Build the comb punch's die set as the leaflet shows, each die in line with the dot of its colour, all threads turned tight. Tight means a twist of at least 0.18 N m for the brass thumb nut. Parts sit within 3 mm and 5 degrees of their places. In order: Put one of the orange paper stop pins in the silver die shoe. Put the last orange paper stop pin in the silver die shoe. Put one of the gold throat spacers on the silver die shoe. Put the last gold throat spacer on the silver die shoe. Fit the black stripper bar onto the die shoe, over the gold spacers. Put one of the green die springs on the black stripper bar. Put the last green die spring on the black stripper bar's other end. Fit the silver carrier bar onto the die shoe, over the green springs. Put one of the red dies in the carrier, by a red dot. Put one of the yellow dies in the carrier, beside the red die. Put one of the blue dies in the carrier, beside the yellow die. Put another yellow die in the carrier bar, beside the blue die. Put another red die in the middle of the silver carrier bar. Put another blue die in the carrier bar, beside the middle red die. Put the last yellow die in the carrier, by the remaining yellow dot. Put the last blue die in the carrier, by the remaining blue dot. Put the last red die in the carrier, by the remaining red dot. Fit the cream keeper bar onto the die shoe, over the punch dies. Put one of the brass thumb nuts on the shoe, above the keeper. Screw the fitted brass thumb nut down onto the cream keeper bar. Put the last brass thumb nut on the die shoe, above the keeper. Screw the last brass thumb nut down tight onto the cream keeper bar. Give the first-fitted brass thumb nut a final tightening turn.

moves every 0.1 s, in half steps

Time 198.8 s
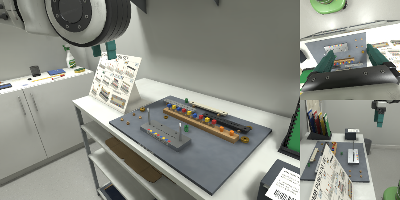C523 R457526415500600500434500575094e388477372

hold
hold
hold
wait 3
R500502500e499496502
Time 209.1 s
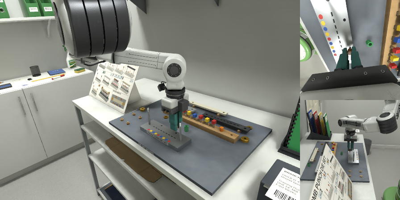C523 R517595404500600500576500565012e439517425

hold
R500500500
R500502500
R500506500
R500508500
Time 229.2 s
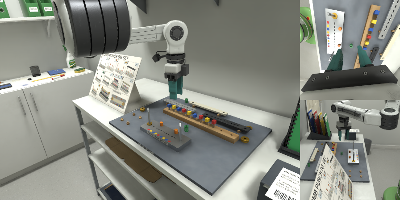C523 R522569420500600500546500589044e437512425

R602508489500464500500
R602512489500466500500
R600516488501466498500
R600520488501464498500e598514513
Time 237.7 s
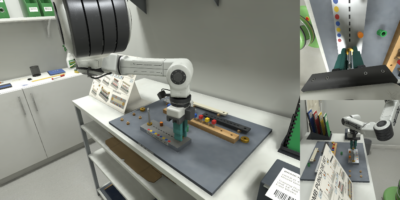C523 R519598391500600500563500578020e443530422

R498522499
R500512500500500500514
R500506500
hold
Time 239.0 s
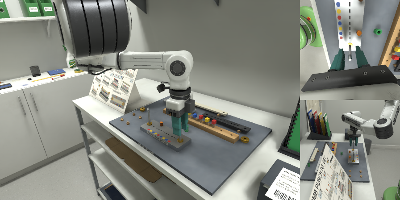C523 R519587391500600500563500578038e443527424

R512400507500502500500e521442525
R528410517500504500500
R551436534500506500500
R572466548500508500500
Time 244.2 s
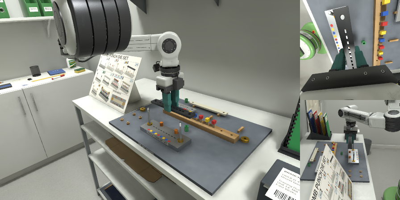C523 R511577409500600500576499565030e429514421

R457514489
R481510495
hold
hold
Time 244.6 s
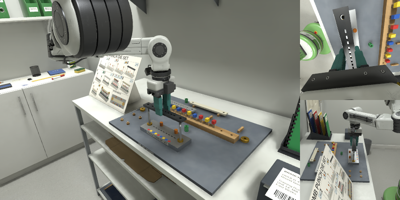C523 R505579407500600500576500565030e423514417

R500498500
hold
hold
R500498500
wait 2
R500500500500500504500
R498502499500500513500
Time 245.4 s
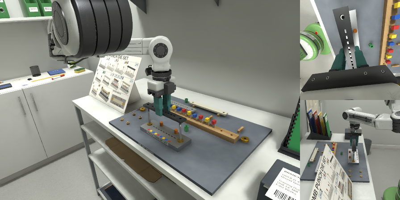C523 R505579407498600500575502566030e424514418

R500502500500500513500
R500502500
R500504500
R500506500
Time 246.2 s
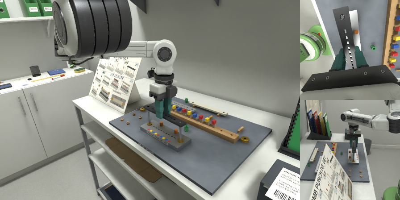C523 R505582407493600500575505566030e428515420

R500502500
R500502500
R500504500
R500508500
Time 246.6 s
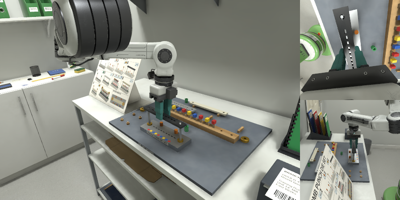C523 R505584407493600500575505566030e428516420

R500508500
R503508499
R503506499
R500502500
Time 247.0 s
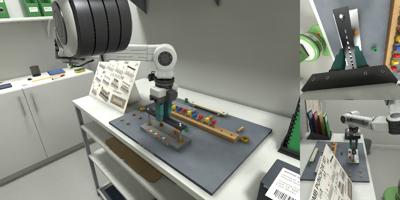C523 R505586407493600500575505566030e428517419

hold
hold
R500508500500500494500
R500520500500500487500
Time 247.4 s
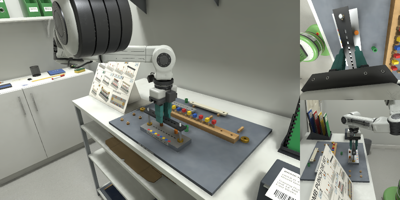C523 R505588407497600500575503566030e427518418

R500530500500500489500
R500538500
R500542500
R498538499
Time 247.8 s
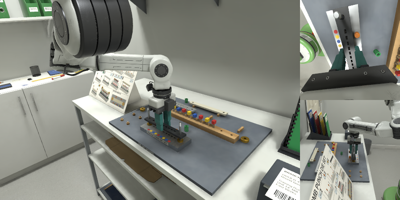C523 R505596407500600500576500566030e424523415

R500526500
R500514500500500500511
R500504500
hold
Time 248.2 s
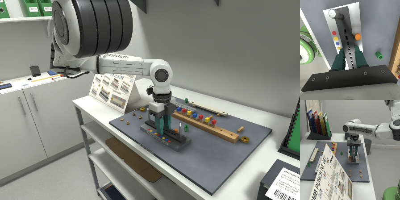C523 R505599408500600500576500566030e424525414

hold
hold
hold
hold
hold
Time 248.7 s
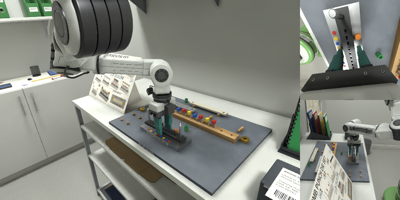C523 R505599407500600500576500566041e424525414

R500480500500500500497
R503462499
R512460502
R527468508
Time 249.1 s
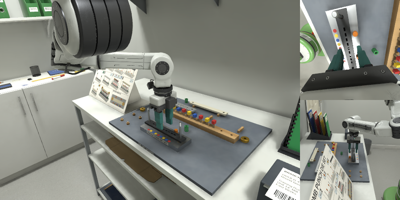C523 R507593408500600500576500565040e425522416

R552484515500500500500
R575500523
R581514523
R575522521
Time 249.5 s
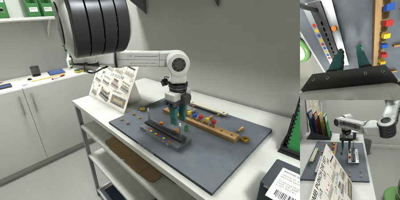C523 R522593413500600500576501565038e439524423

R558524517
R536520511
R515510506
hold
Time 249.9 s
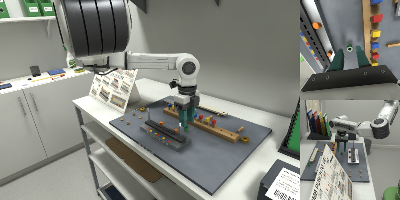C523 R529597415500600500576500565038e448527425

R500500500
hold
R500502500
R498510499
R498518499e501504498
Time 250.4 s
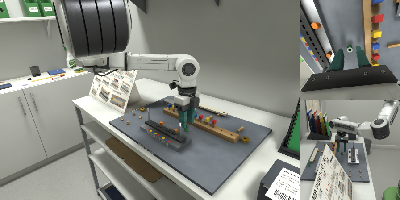C523 R529598415500600500576500565038e447528425

R500526500e501506498
R500528500500500500462
R498520499
R500508500
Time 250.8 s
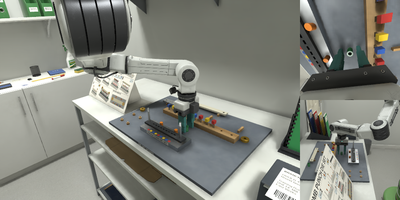C523 R528603415500600500576500566034e448530424

hold
hold
hold
hold
hold
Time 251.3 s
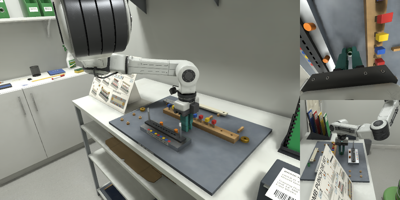C523 R529603415500600500576500566016e448530424

R499476497
R498450495
R492426482
R485414465
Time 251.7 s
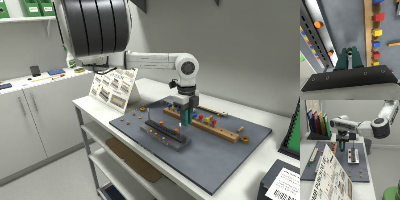C523 R528594413500600500576500566016e447526425

R478414449
R475424435
R469444427
R468464424e497486503
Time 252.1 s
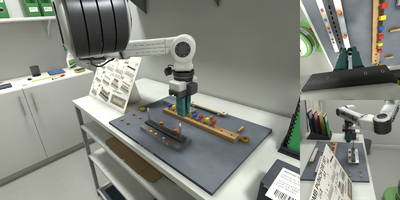C523 R523578400500600500576500565016e444520426

R477490442
R487510465
R495512485
R498504495
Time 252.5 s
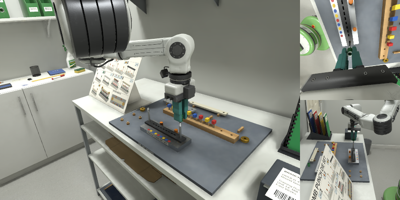C523 R519578391500600500576500565016e444520426

hold
R500500500
hold
R500502500502500501500
R500504500504500501500
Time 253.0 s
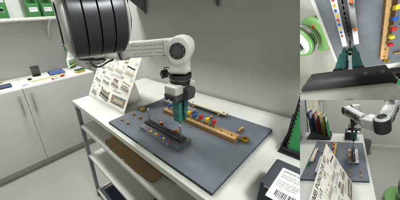C523 R519578391500600501576500566016e444520426

R500504500503500503500
R500506500
R500508500
R501508498
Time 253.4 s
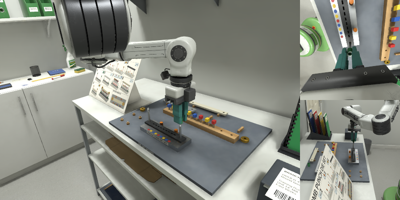C523 R519580391498600502576500566016e446521426

R500508500
R500510500
R500510500
R501508498
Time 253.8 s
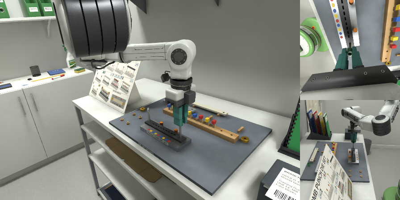C523 R519582391498600502576500566016e446522426

R501508498
R500508500
hold
hold
hold
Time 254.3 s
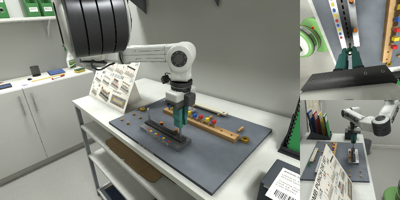C523 R519583391498600502576500566016e445523426

R500510500499500497500
R500522500497500497500
R498530499
R500534500
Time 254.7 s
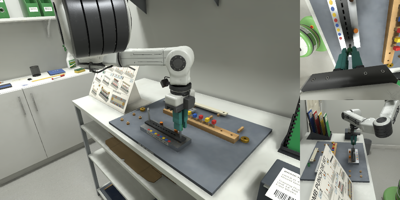C523 R519587391500600500576500566016e443525424

R500536500
R500534500
R500524500
R500514500500500500512
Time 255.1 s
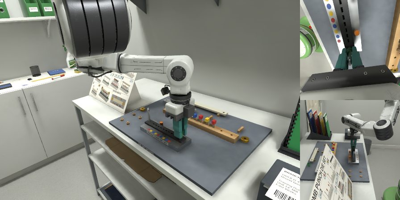C523 R519594391500600500576500566016e443529423

hold
hold
hold
hold
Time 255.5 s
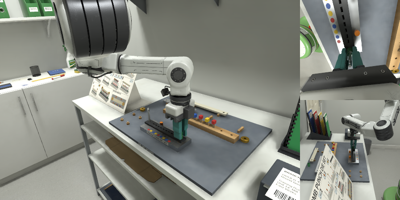C523 R519595391500600500576500566022e443529423

hold
hold
hold
R500476500500500500510
R500450500
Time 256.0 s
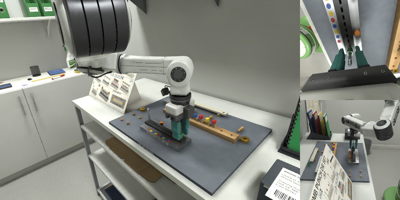C523 R519593391500600500576500566037e443528423

R500424500
R500408500
R503414510
R506434525
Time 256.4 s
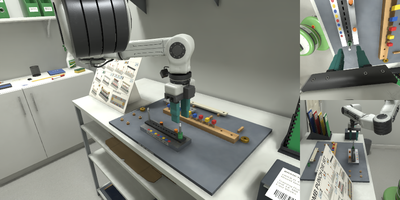C523 R519576392500600500576500565038e444519426

R513458556
R520480584
R523498598
R525510601
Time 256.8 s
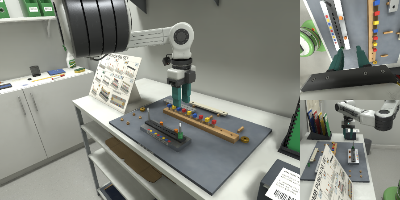C523 R523570408499600500576501565038e443514427

R524518603501500498500e506496502
R524524603e511498504
R523528600e521504506
R523532598e525506507
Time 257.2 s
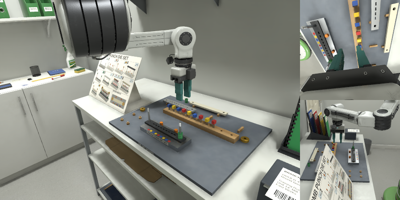C523 R528575430500600499576500565038e446514428

R523534598
R523534598
R523536598
R523538598
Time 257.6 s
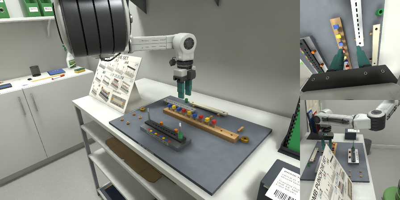C523 R533582451500600499576501565038e454517430

R524540596
R523540594
R521542593
R521540587e573506504
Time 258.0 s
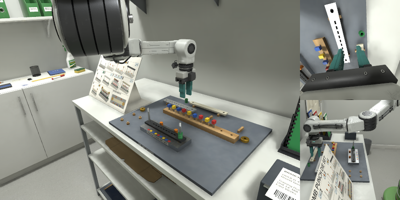C523 R538591472500600499576501566038e467520431

R516534566
R509526544
R505516521
hold
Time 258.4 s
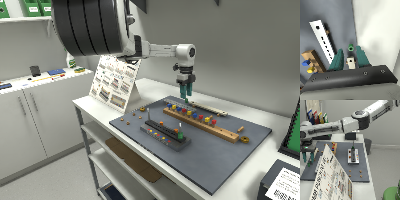C523 R540597482500600499576500566038e478521431

hold
hold
R501508503
R501520503
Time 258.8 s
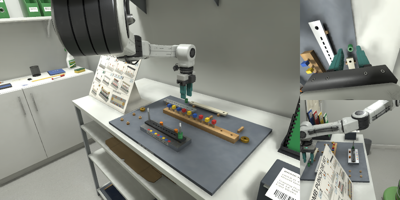C523 R540597482500600500576500565038e478521431

R502528501
R500528500500500500462
R500520500
R500508500
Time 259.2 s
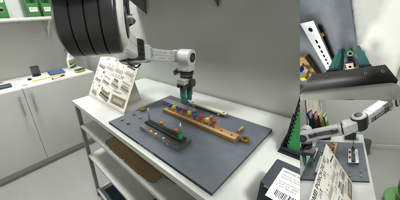C523 R540603483500600500576500565034e480524430

hold
hold
hold
R493484491
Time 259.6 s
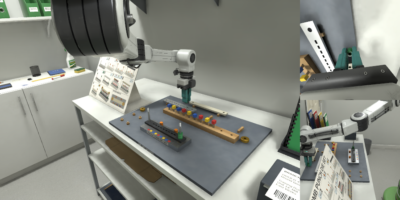C523 R540603483500600500576500565016e480525430

R484466481
R466454464
R454452445e410478501
R444452432e403476496
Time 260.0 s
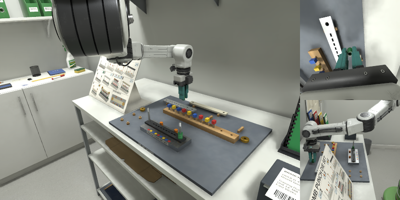C523 R534595475501600501576499565016e466521430

R440452427e405478491
R438458426
R438460426
R439462424
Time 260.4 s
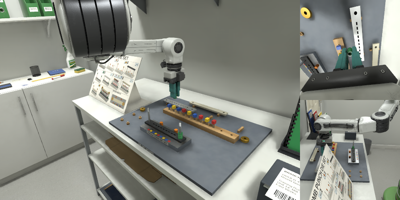C523 R521585460501600501576499565016e445517427

R437464423e422480473
R437466423
R437468423
R435472423
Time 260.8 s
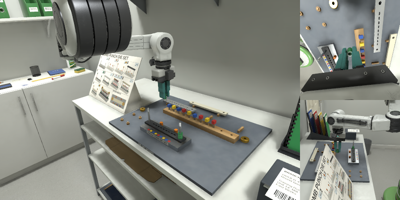C523 R508578443501600501576499565016e428514420

R435476423
R437484423e434490452
R443496430e441492453
R459510451
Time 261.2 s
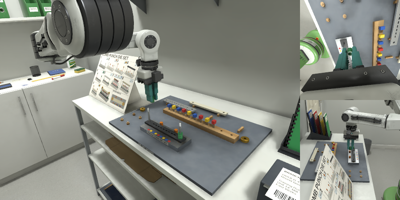C523 R494575427500600501576499565016e413512410

R476520472
R490516488
hold
hold
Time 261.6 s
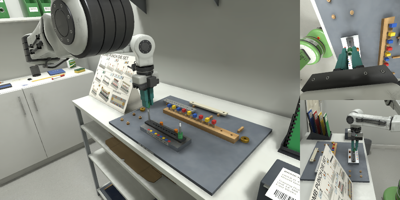C523 R491578423500600500576500565016e410514406

hold
R500500500501500503500
R502502501503500503500
R502504501
R500506500502500501500
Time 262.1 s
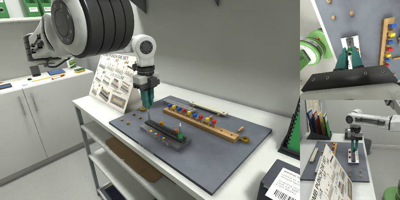C523 R491578423499600501576500565016e411514407

R500506500
R501506498
R501508498
R500510500
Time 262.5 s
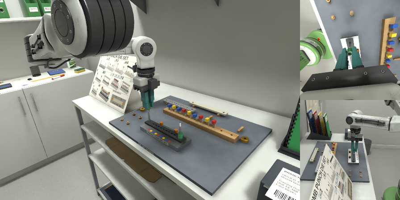C523 R491580423499600502576500565016e411515407

R500510500
R500510500
R500508500
R500508500
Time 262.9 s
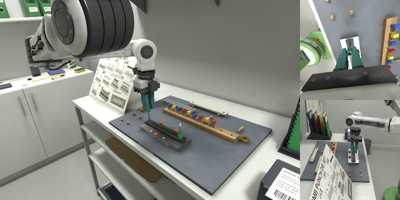C523 R491582423499600502576500565016e411516407

R500506500
hold
hold
hold
R498510499498500499500
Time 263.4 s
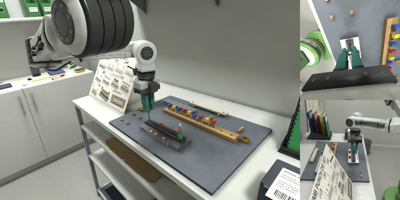C523 R491583424499600502576500565016e411517407

R498522499497500497500
R500530500
R500534500
R501536498
